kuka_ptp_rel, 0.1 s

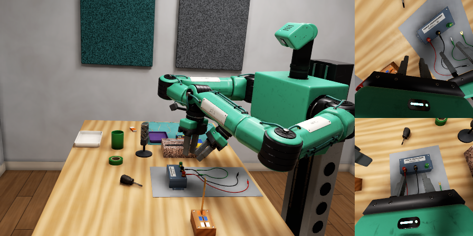R joints 91 17 -101 133 -128 111 130, 448 -56 115, 63 -21 -74, -30 -96 2, 44. L joints 87 22 -79 106 84 -100 -162, 534 23 173, 10 0 -99, -90 -43 -9, 30. Torso joints 570. Base. Camera 1075 1044 639, -41 -87 -29, -91 41 6

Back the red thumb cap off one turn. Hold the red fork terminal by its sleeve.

R: PTP_REL {A1 2.03, A2 -2.76, A3 -2.86, A4 -0.83, A5 -0.98, A6 0.85, A7 2.79}
R: GRIP(40.4)
L: PTP_REL {A1 -0.39, A2 -1.87, A3 -0.32, A4 -1.70, A5 0.62, A6 0.04, A7 -1.43}
L: GRIP(25.8)
SET_torso({t1 -4.1})
